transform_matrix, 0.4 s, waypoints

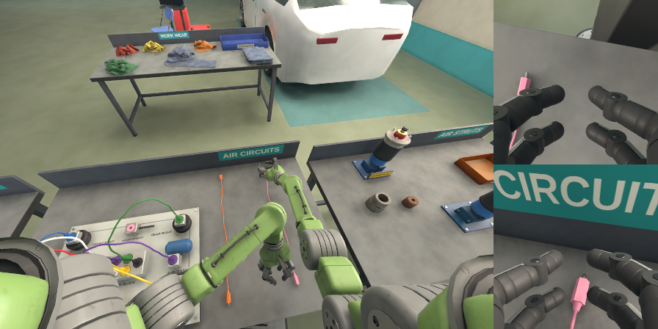R 708 -72 54, 77 40 -49, 46 -89 -1, 19, tips 19 -18 147, 18 17 147, -18 17 147, -18 -17 146. L 204 -96 111, -41 -15 -90, -36 93 0, 19, tips 18 18 147, 18 -17 146, -18 -18 147, -18 18 147. Base. Camera 109 3 816, 63 2 -78, 3 -100 0
right matrix: 0.440 0.458 0.772 0.708 0.218 -0.889 0.403 -0.072 0.871 -0.009 -0.491 0.054; gripper: 0.019; thumb: 0.019 -0.018 0.147; index: 0.018 0.017 0.147; middle: -0.018 0.017 0.147; ring: -0.018 -0.017 0.146
left matrix: -0.841 -0.357 -0.406 0.204 -0.323 0.934 -0.152 -0.096 0.434 0.003 -0.901 0.111; gripper: 0.019; thumb: 0.018 0.018 0.147; index: 0.018 -0.017 0.146; middle: -0.018 -0.018 0.147; ring: -0.018 0.018 0.147
base: 0.000 0.000 0.000

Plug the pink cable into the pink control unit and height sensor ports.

right matrix: 0.435 0.457 0.776 0.708 0.221 -0.890 0.400 -0.073 0.873 -0.003 -0.488 0.054; index: 0.018 0.018 0.147; ring: -0.018 -0.018 0.146
left matrix: -0.842 -0.356 -0.406 0.204 -0.321 0.935 -0.152 -0.096 0.434 0.003 -0.901 0.110; thumb: 0.018 0.018 0.146; middle: -0.018 -0.019 0.147
